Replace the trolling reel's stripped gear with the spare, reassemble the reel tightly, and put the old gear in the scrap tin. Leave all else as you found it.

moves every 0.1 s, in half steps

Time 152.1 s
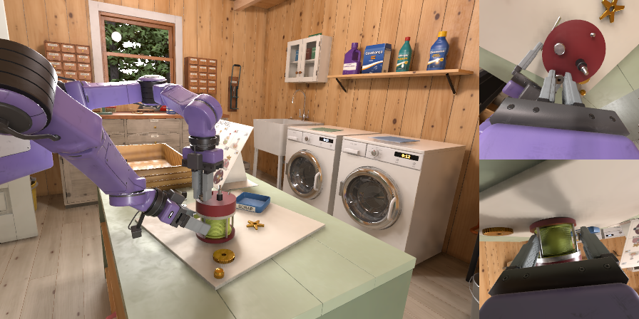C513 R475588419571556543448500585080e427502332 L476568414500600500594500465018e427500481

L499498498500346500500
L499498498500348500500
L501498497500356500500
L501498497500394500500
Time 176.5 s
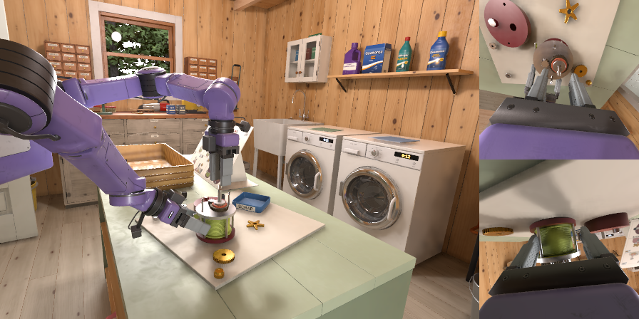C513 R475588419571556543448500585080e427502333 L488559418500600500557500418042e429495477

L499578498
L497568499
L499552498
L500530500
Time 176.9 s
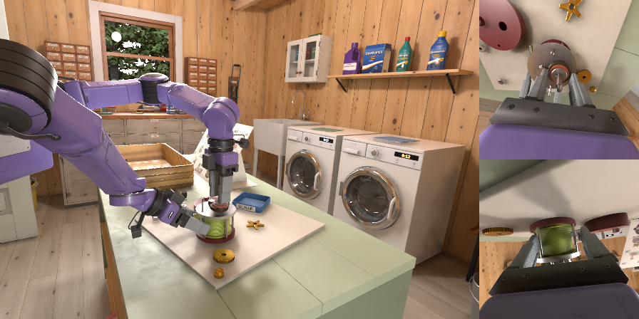C513 R475588419571556543448500585080e427502333 L487570418500600500557500418042e430499477

L500516500
hold
hold
hold
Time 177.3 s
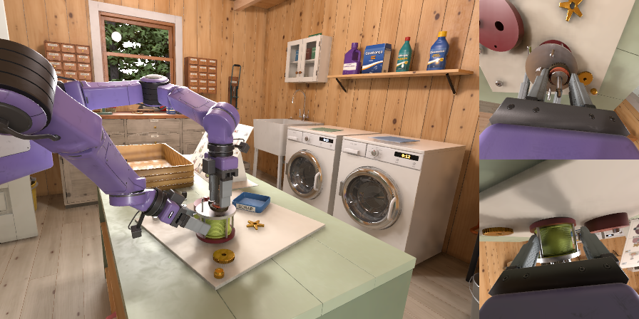C513 R475588419571556543448500585080e427502333 L487573418500600500557500418042e430500477

L500500500500500500460
L500500500500500500460
L500500500500500500469
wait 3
L500474500
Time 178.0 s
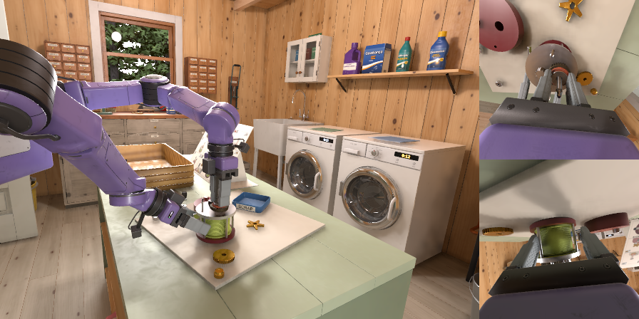C513 R475588419571556543448500585080e427502333 L488573418500600500557500418031e430500477

L500446500
L499416498
L500402500
L503396507500504500500
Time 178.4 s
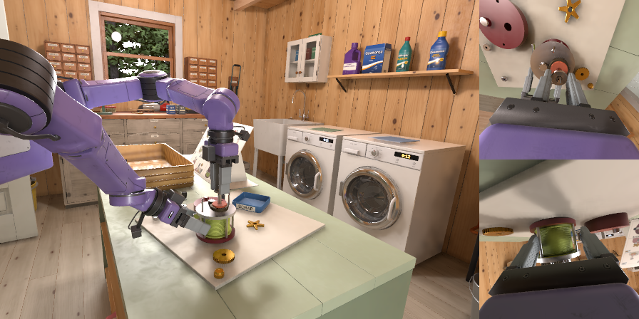C513 R475588419571556543448500585080e427502333 L488562418500600500557500418031e429496477

L509406520500510500500
L521454548500524500500
L534512572500536500500
L542566591501544502500
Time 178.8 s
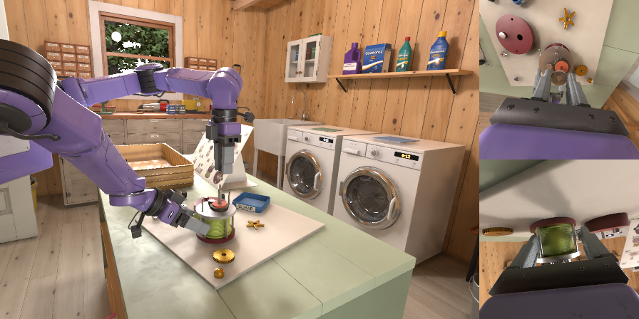C513 R475588419570556543448500585080e427502333 L490552424500600500548500412031e427492479

L544598596500546500500
L544612596500546500500
L543616593499546498500
L537624584501542497500
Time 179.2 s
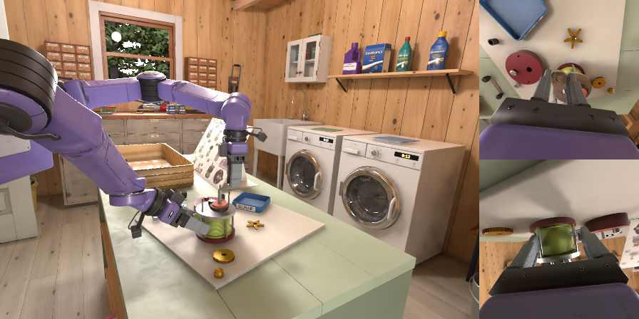C513 R475588419570556543448500585080e427502332 L496566437499600499527500404031e427499481

L531630570501534497500
L520628546501522497500
L510618524
L504592509
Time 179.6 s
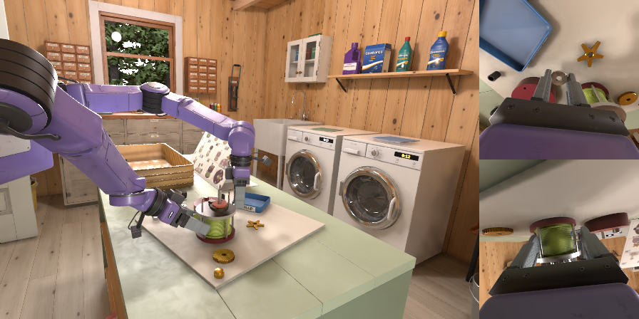C513 R475588419570556543448500585080e427502332 L501589448500600500509500400031e428507480

L501566502
L499536498
L499516498500500500500
hold
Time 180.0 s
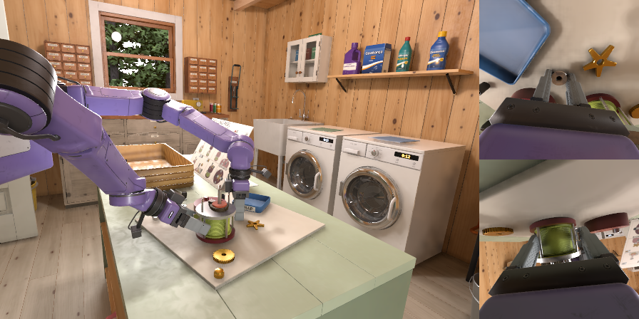C513 R475588419570556543448500585080e427502333 L501597449500600500508500400031e429511479

hold
hold
L500502500500500500511
hold
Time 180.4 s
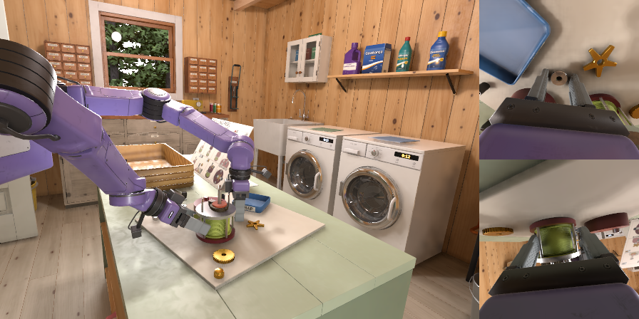C513 R475588419570556543448500585080e427502333 L501597449500600500508500400042e429511479

hold
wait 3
L500474500
L500442500
L499398498
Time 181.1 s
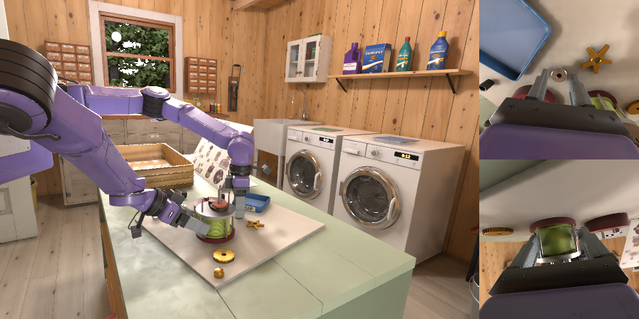C513 R475588419571556543448500585080e427502332 L501592449500600500508500400042e429510480

L497370493
L490356476
L480356454500502500507e486440508
L464374424e493448499
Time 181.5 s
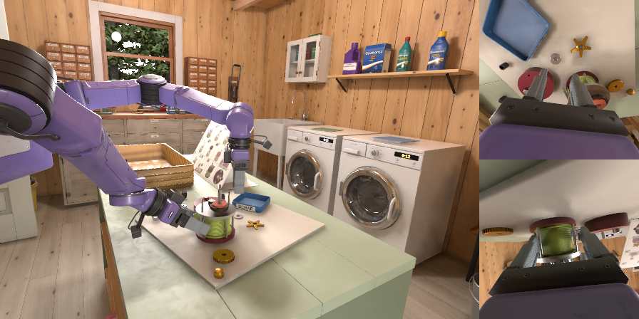C513 R475588419571556543448500585080e427502333 L500570444501600500508500400049e426500482

L454394400501500502500e498456490
L444412383
L442428377
L448460392
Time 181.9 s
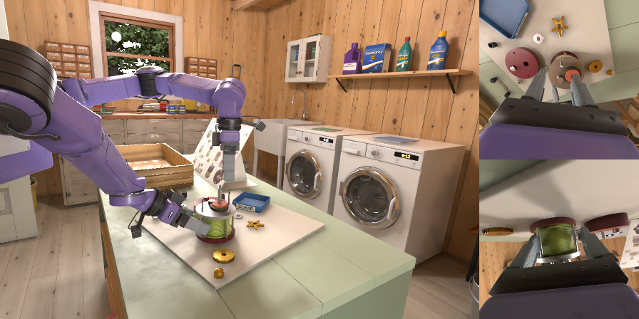C513 R475588419571556543448500585080e427502333 L491556426501600500508500400049e426493480

L461492417
L476510450
hold
hold
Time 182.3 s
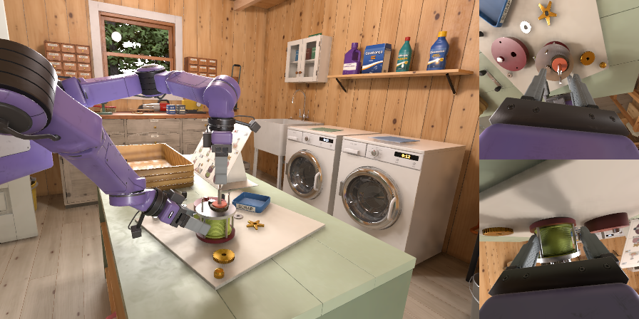C513 R475588419571556543448500585080e427502333 L488557418500600500508500400049e428492477

hold
hold
hold
L500524500
L499550498
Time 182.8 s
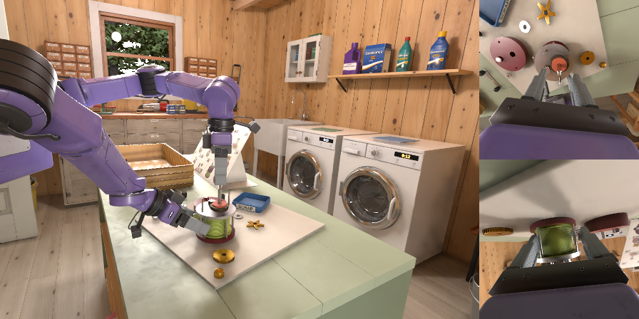C513 R475588419571556543448500585080e427502333 L487558418500600500508500400049e428493477

L499576498
L499584498
L500574500
L500558500
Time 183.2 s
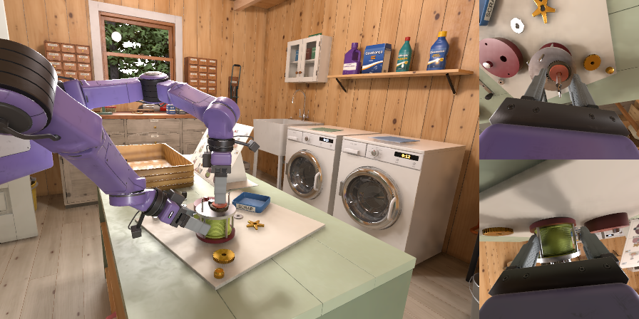C513 R475588419571556543448500585080e427502333 L487571418500600500508500400049e430498476

L500534500
hold
hold
hold
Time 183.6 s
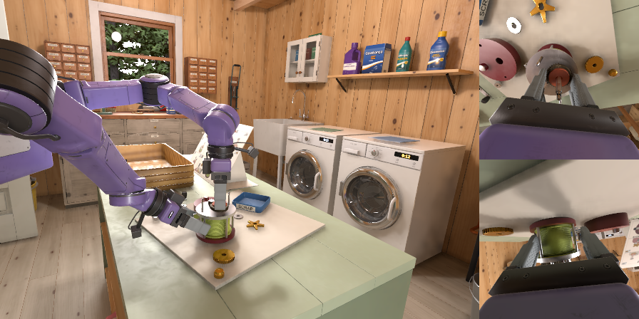C513 R475588419571556543448500585080e427502333 L487574418500600500508500400049e430500476

L500500500500500500460
L500500500500500500460
L500500500500500500460
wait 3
L500476500
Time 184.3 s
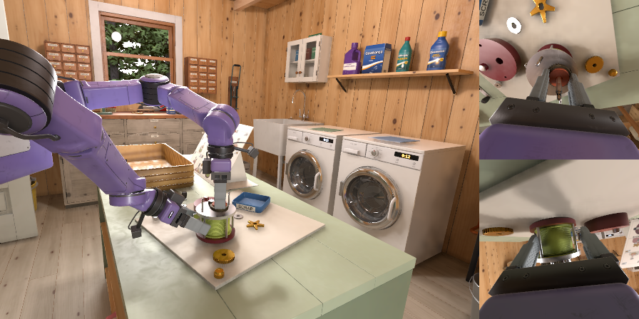C513 R475588419571556543448500585080e427502333 L488574418500600500508500400039e430500476

L500450500
L500422500
L498408501
L495402502500502500500
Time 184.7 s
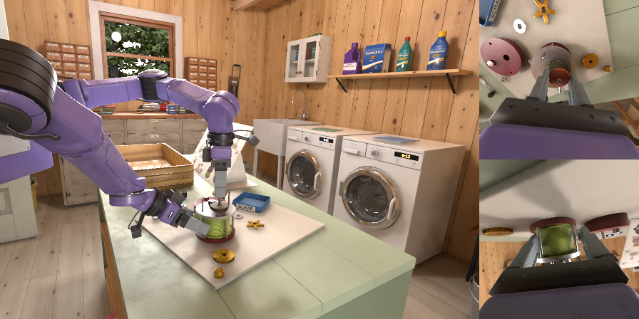C513 R475588419571556543448500585080e427502333 L488564418500600500508500400039e429495477

L488410507500504500500
L466452526500510500500
L444504546501516502500
L423552562501520502500
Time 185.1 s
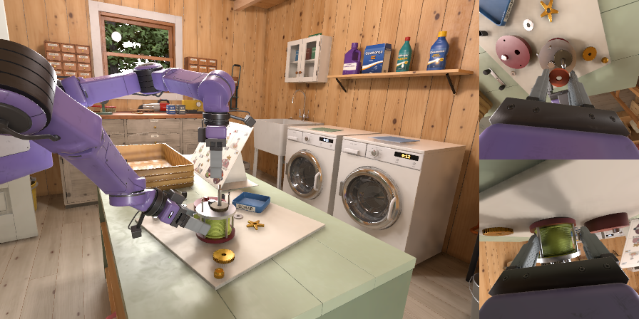C513 R475588419571556543448500585080e427502333 L483554421501600500504500400039e425491481

L412576569501524502500
L409586571501524502500
L409590571500526500500
L409590571498526501500
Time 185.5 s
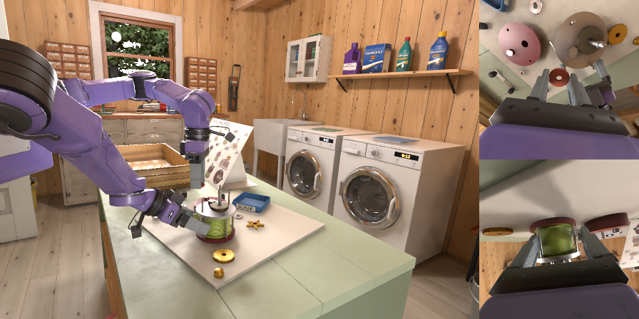C513 R475588419570556543448500585080e427502332 L469567432501600500491500400039e414497494

L409592571498526501500
L412594567501524502500
L419598560501520502500
L442598543501514502500
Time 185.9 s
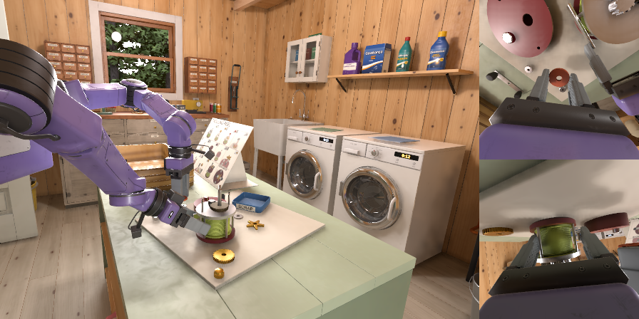C513 R475588419570556543448500585080e427502332 L455582443500600500477500403039e401504504

L465594524500508500500
L485576511
L495556502
L498532501
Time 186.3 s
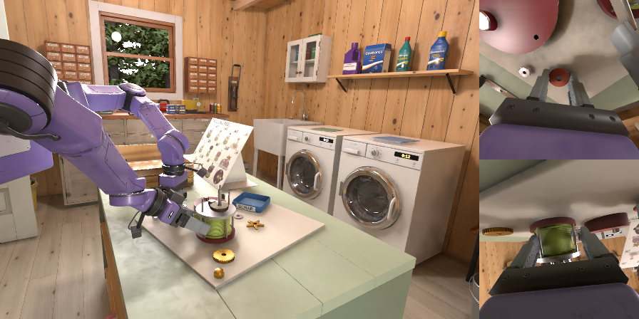C513 R475588419570556543448500585080e427502332 L451596446500600500474500404039e400508505

hold
hold
hold
L500504500500500500510
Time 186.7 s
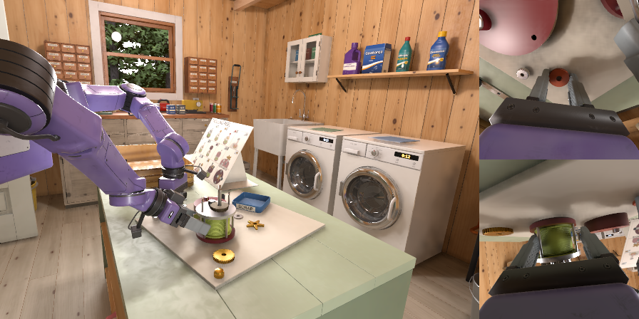C513 R475588419570556543448500585080e427502333 L451597446500600500474500404039e400508504

hold
hold
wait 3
L503468497500502500500
L511434491500506500500
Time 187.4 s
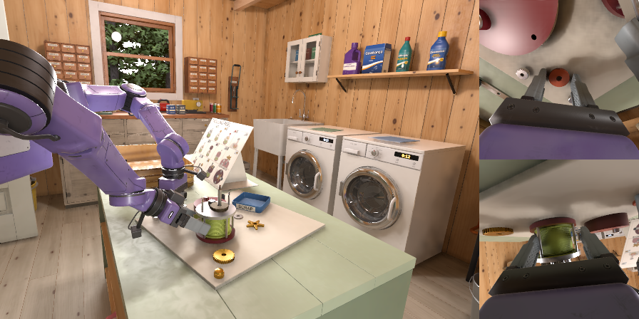C513 R475588419571556543448500585080e427502333 L451597446500600500473500404049e400508504

L530398478500514500500e504480498
L549384461500524500500
L571388443500534500500
L590400428501542502508
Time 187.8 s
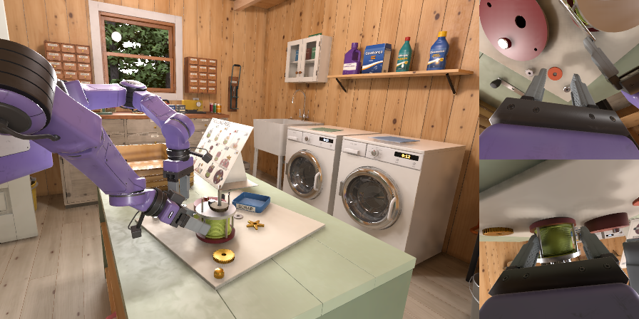C513 R475588419571556543448500585080e427502332 L457580442501600500463500407049e403504502

L602412418500548500500
L606420412500550500500
L606422412500550500500
L604426413500550500500
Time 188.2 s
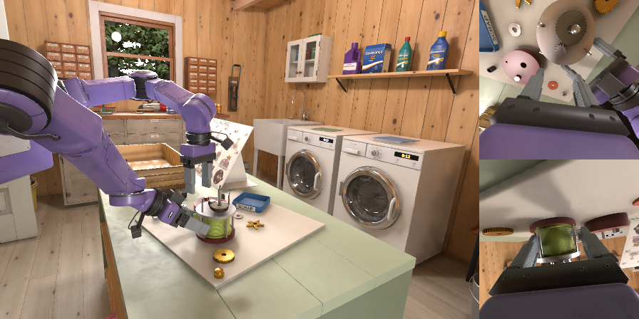C513 R475588419571556543448500585080e427502333 L472568430500600500443500418057e419495490

L592434425499544498500
L574448439497536499500
L547466462497522499500
L524482481499512498500
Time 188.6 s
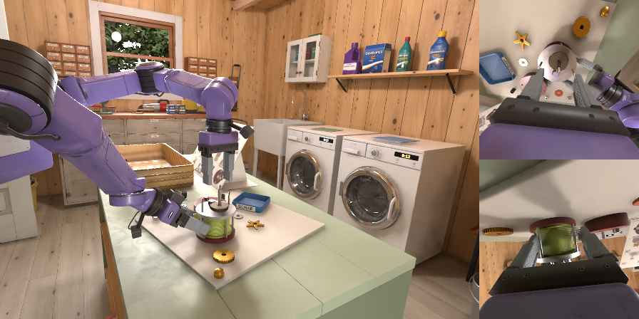C513 R475588419571556543448500585080e427502333 L486558419499600500425500434057e428490477

hold
hold
hold
hold
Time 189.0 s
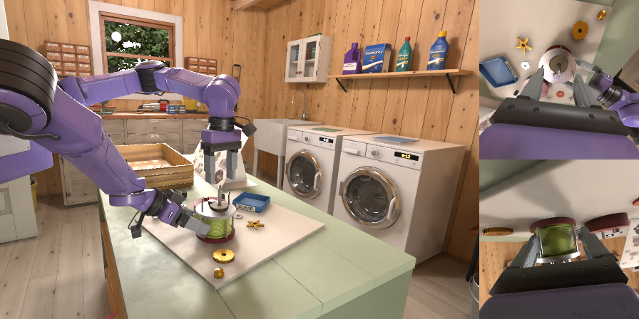C513 R475588419571556543448500585080e427502333 L488556417500600500423500437057e428490475

L501520502
L501540502
L501562502
L500570500
